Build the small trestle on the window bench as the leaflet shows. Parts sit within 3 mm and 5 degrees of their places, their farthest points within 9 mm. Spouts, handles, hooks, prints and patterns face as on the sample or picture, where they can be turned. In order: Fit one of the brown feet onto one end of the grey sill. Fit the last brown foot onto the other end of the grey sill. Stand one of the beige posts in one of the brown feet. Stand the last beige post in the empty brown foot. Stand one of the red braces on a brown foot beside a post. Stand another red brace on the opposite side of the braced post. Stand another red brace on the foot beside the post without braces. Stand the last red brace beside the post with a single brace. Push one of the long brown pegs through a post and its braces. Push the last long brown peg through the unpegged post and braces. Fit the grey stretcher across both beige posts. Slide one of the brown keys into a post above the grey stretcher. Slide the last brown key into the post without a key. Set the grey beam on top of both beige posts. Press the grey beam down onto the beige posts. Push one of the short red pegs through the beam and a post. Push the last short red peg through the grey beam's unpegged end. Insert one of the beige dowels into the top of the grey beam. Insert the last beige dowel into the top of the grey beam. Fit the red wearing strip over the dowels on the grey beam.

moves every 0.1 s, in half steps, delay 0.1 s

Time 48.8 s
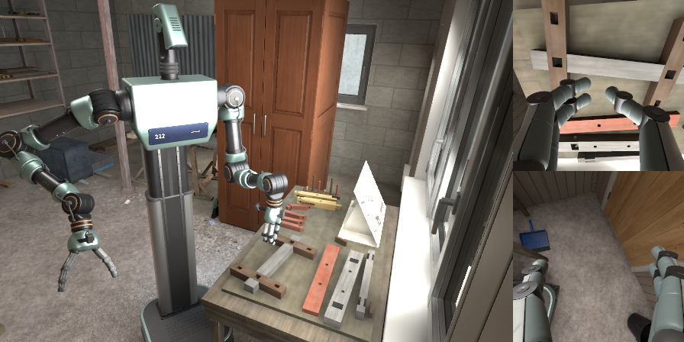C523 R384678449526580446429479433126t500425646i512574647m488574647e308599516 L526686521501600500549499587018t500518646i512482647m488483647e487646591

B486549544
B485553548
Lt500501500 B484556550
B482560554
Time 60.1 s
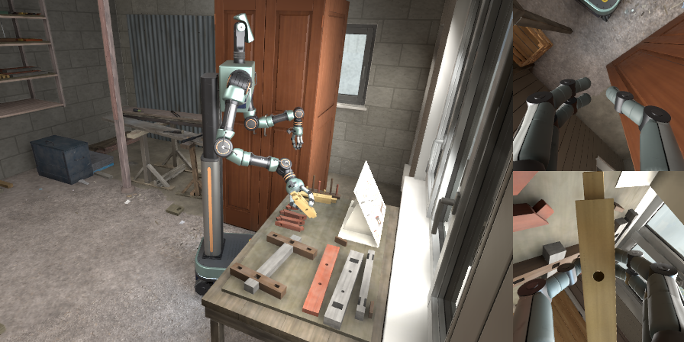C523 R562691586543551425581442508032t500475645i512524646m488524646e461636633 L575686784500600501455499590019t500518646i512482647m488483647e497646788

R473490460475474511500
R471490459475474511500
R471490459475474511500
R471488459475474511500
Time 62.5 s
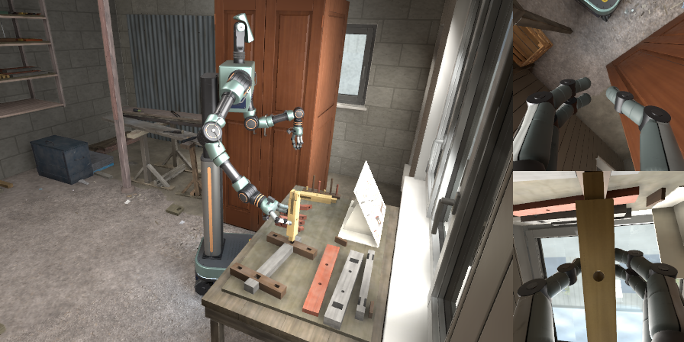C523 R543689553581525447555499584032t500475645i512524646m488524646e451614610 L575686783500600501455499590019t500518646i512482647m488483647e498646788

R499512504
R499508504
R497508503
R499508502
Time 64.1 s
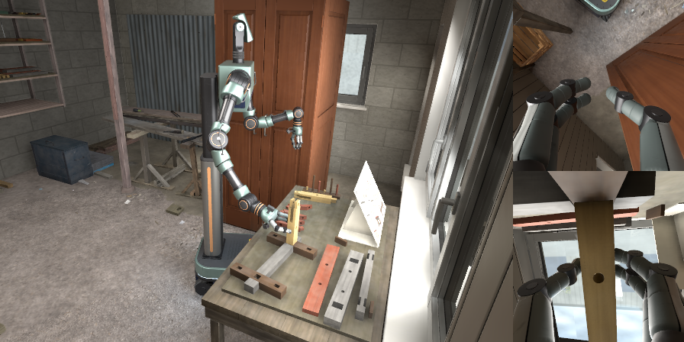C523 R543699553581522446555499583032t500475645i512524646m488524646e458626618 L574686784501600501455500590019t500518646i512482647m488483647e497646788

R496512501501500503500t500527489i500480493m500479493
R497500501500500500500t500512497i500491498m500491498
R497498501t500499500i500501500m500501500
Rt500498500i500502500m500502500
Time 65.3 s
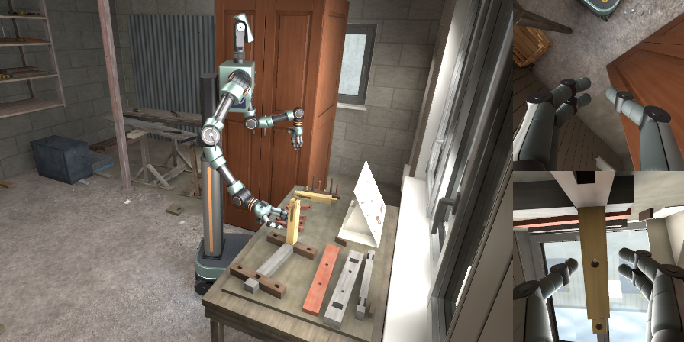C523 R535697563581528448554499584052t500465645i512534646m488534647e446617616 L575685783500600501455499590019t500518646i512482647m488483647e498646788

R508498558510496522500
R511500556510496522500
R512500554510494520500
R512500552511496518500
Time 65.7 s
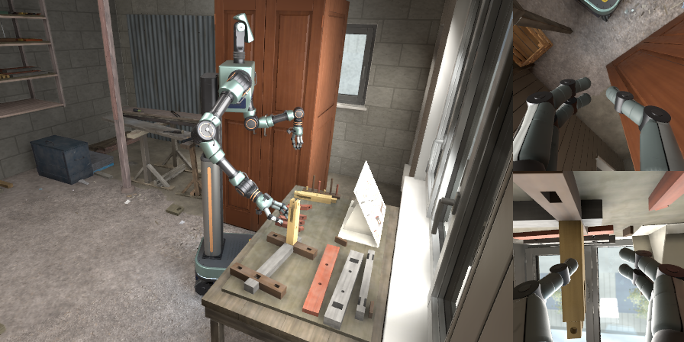C523 R538698575576544453552502586052t500465645i512534646m488534647e443611613 L575686783500600501455499590019t500518646i512482647m488483647e498646788

R513500549509496518500
R514498547507496517500
R514498547507496517500
R516500547507496517500
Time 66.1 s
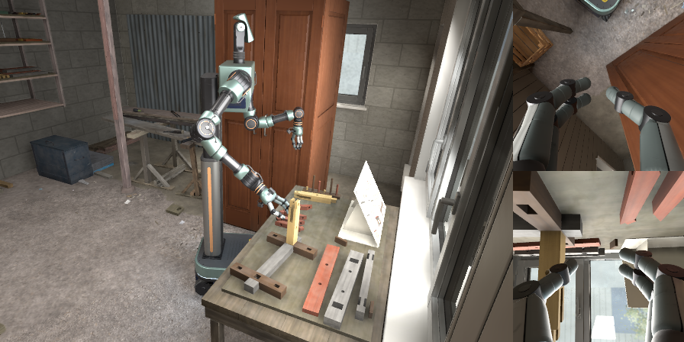C523 R541698585571557458549503587052t500465645i512534646m488534647e443609611 L575686783500600501455499590019t500518646i512482647m488483647e498646788

R519500546507496517500
R519500546509496518500
R522500549509496518500
R523500552509496518500
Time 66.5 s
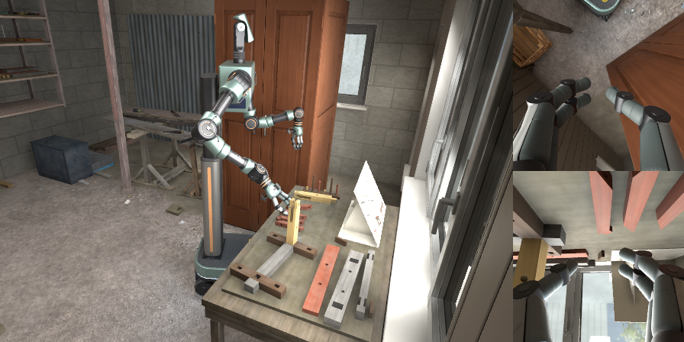C523 R545699595564568464546504589052t500465645i512534646m488534647e444611612 L575686783500600501455499590019t500518646i512482647m488483647e498646788

R527500557508496520500
R533500561510496522500
R538500569511496523500
R546500576513494525500
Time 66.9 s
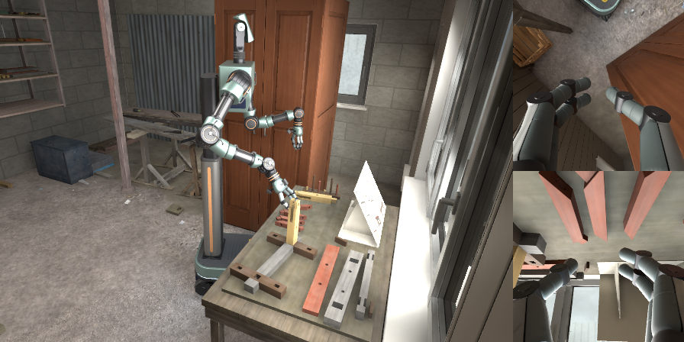C523 R552700608554579471544504590052t500465645i512534646m488534647e449621618 L575686783500600501455499590019t500518646i512482647m488483647e498646788

R553500583512494527500
R559502589513494530500
R563502590513494530500
R565502591514494528500
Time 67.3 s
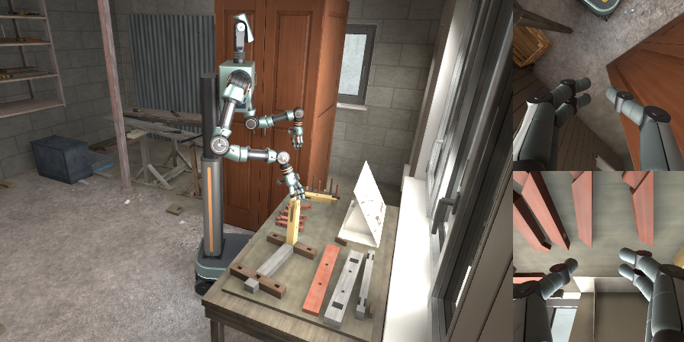C523 R565701627537591481539504592052t500465645i512534646m488534647e464639636 L575686784500600501455499590019t500518646i512482647m488483647e498646788

R564502586512494527500
R567500585512494527500
R569500584513494525500
R572502583513496525500
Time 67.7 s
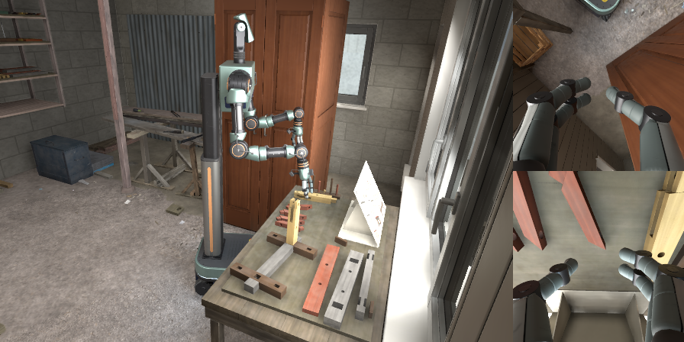C523 R579702646519598491534502594052t500465645i512534646m488534647e489645656 L575686784500600501455499590019t500518646i512482647m488483647e497646788

R569502578511496523500
R565500572510496520500
R552498559507496517500
R535498541504498512500
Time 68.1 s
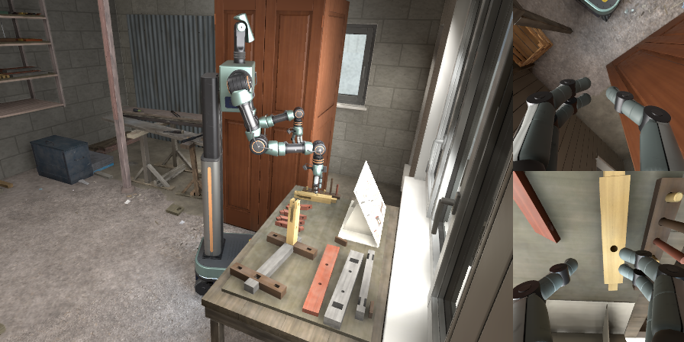C523 R593702661503600499531500595052t500465645i512534646m488534647e511640667 L575686784500600501455499590019t500518646i512482647m488483647e497646788

R518498523
R504498506502500501500
hold
hold
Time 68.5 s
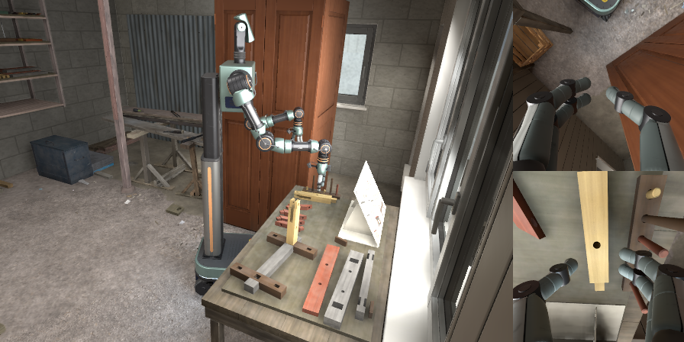C523 R595702664500600500531500595052t500465645i512534646m488534647e516638668 L575686784500600501455499590019t500518646i512482647m488483647e497646788

hold
hold
R498500499
R499502497
hold
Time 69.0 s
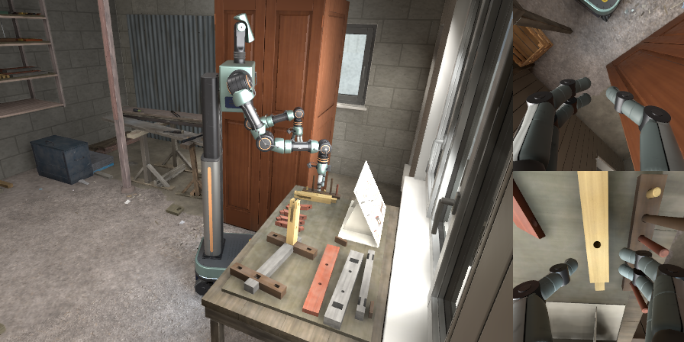C523 R596703664500600500531500595052t500465645i512534646m488534647e516638668 L575686784500600501455499590019t500518646i512482647m488483647e497646788

hold
hold
R498514499
R498530499
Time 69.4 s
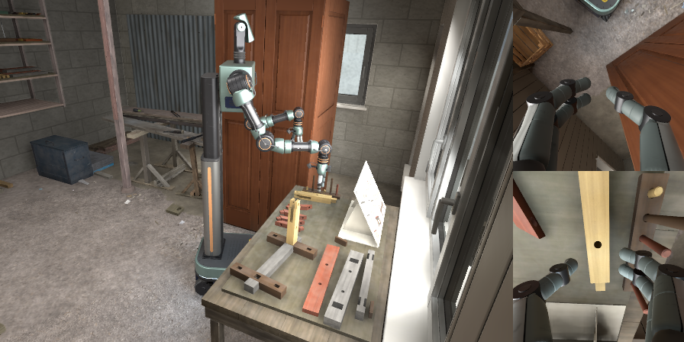C523 R596704664500600500531500595052t500465645i512534646m488534647e516638668 L575686784500600501455499590019t500518646i512482647m488483647e497646788

R498538499
R498540499
R498536499
R498530499t500504501i500496500m500496500
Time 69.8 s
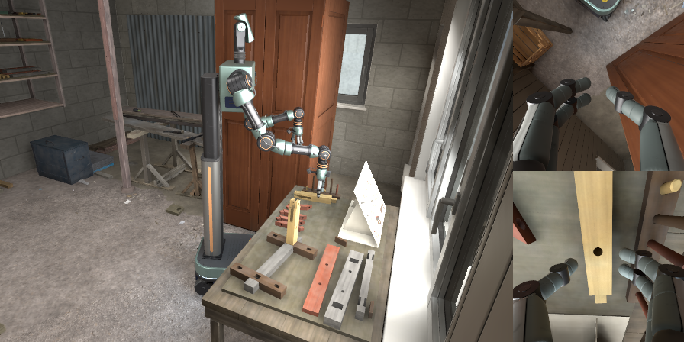C523 R596713664500600500531500595052t500465645i512534646m488534647e517637667 L575686784500600501455499590019t500518646i512482647m488483647e497646788

R498526499498500499500i500495500m500495500
R496524501t500504500m500495500
R497512501t500505500i500495500m500495500
Rt500505500i500495500m500495500
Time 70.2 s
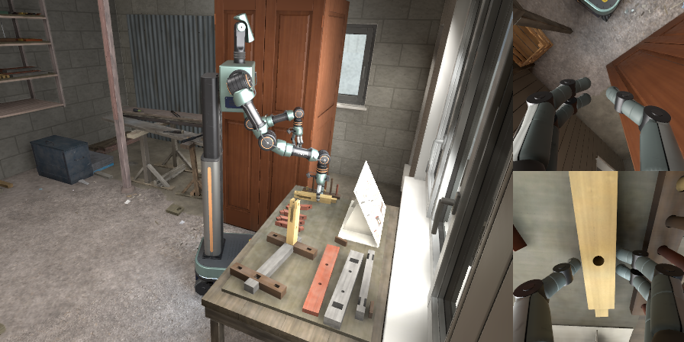C523 R595718664500600499531501595042t500469645i512529646m488529647e519637667 L575686784500600501455499590019t500518646i512482647m488483647e497646788

Rt500505500i500495500m500495500
Rt500505500i500495500m500495500
Rt500501500i500499500m500499500
Rt500513496i500491497m500491497
Rt500524490i500482494m500482494
Rt500532485i500476491m500475491
R498498499
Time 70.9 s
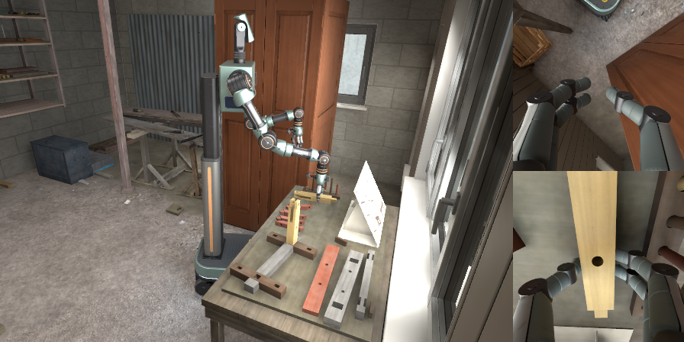C523 R596718664500600499531501595033t500475645i512525646m488525646e519637667 L575686784500600501455499590019t500518646i512482647m488483647e497646788

Ri500475491m500475491
R497488501
R497472501
R500456500
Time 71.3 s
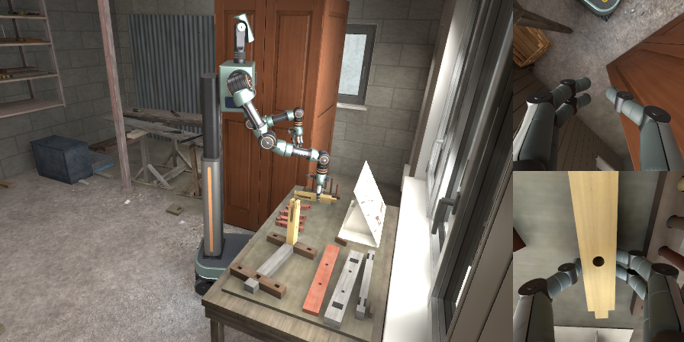C523 R595717664500600499531500595032t500476645i512525646m488525646e518637668 L575686784500600501455499590019t500518646i512482647m488483647e497646788

R498444499
R497444501
R497450501
R498466499
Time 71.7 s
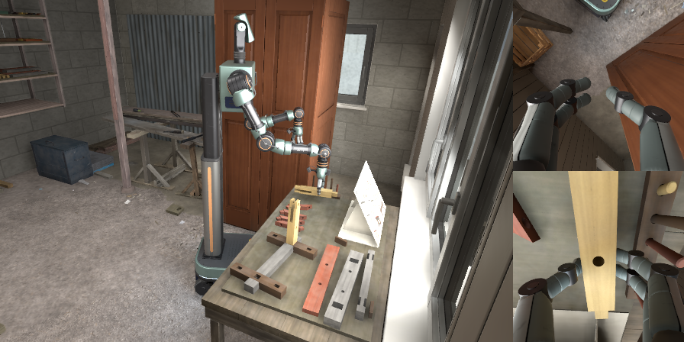C523 R595706664501600499531500595032t500476645i512525646m488525646e516638668 L575686784500600501455499590019t500518646i512482647m488483647e497646788

R498482499
hold
hold
R490494491495494503500
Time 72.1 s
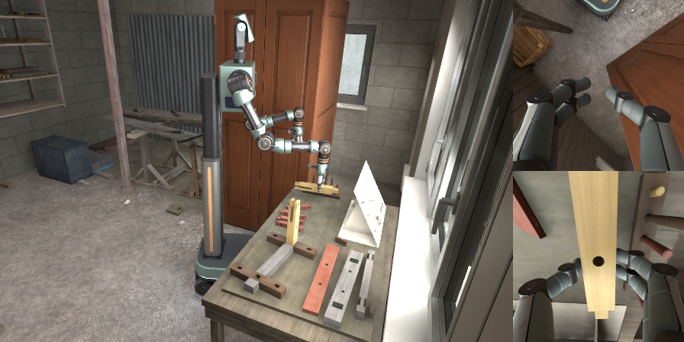C523 R595703664500600499531501595032t500476645i512525646m488525646e516638668 L575686784500600501455499590019t500518646i512482647m488483647e497646788

R482492479489490507500
R473490468482484509500
R466490457478480510500
R461490453475478511500
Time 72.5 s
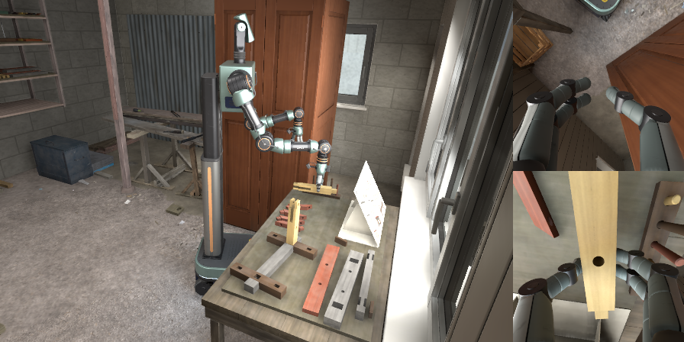C523 R591702658496599489521511597032t500476645i512525646m488525646e513640668 L575686784500600501455499590019t500518646i512482647m488483647e497646788

R459488451473478512500
R459488453472476514500
R459488453473476512500
R459490451473476512500
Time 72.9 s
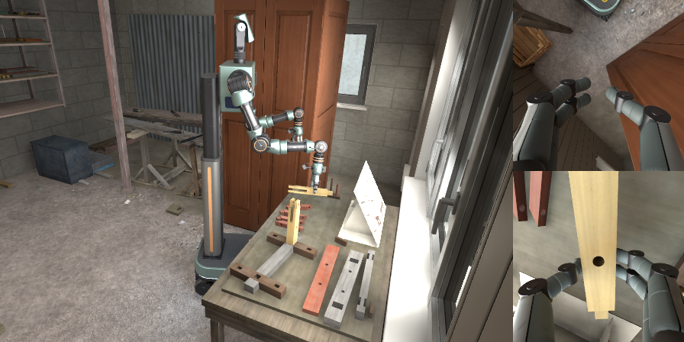C523 R583700647491595469502531595032t500476645i512525646m488525646e507642669 L575686784500600501455499590019t500518646i512482647m488483647e497646788

R461490451473478512500
R461488453473478512500
R459488453475478513500
R459490453475478513500
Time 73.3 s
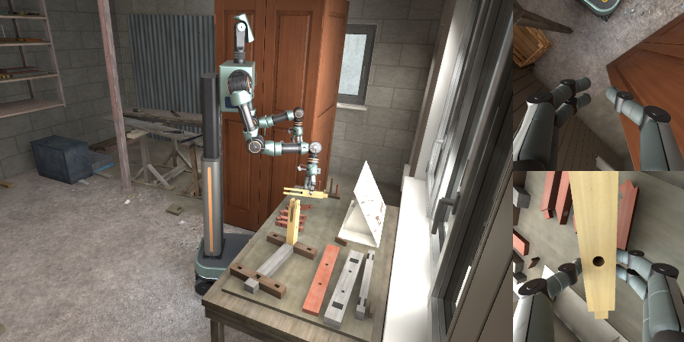C523 R574698636490586450483549586032t500476644i512525646m488525646e500644669 L575686784500600501455499590019t500518646i512482647m488483647e497646788

R459490451473478512500
R459490451473476512500
R457490450473476512500
R457490450473476512500
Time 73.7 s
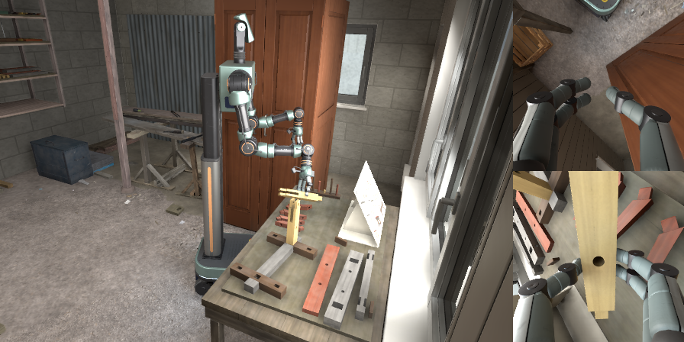C523 R566696625493573432464561570032t500476644i512525646m488525646e489646669 L575686784500600501455499590019t500518646i512482647m488483647e497646788

R459490453473478512500
R457492452473478512500
R459490451473478510500
R457490450473476510500
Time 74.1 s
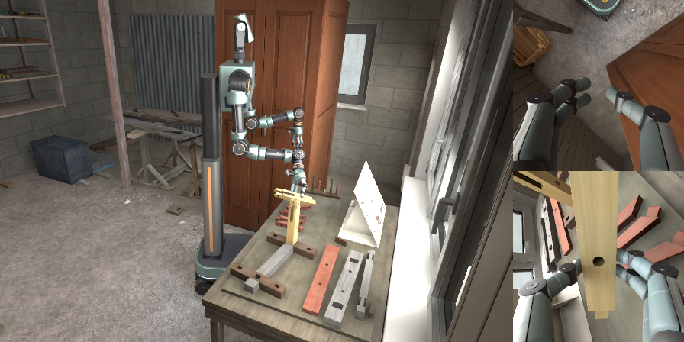C523 R557694614499558418448569550032t500476644i512525646m488525646e478647665 L575686784500600501455499590019t500518646i512482647m488483647e497646788

R457490450473476512500
R456492450473478512500
R459490451475478513500t500529487m500474490
R457490450473476512500
